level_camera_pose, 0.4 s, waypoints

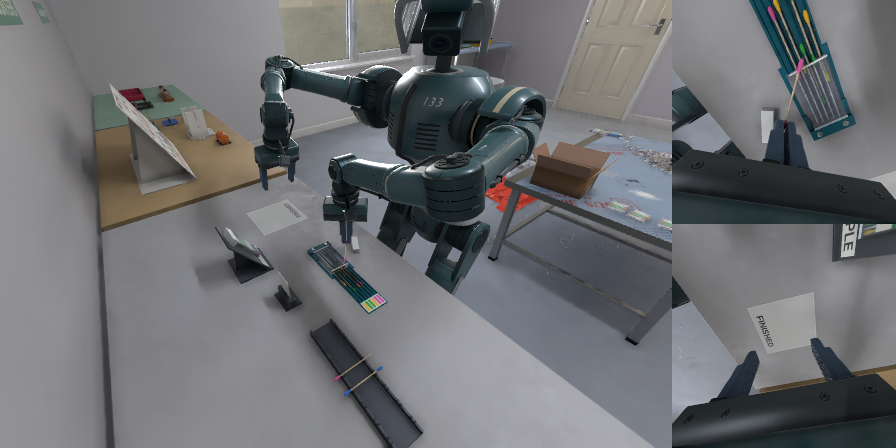R -185 403 786, -15 96 22, -83 0 -56, 72. L 9 513 646, 0 100 1, -99 0 11, 4. Base. Camera 558, -2 58 81, 100 4 0
R454601446485596522417500444072 L502628411500600501401500511004 B500500500

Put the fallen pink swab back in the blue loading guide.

L505628403500600501421500562006
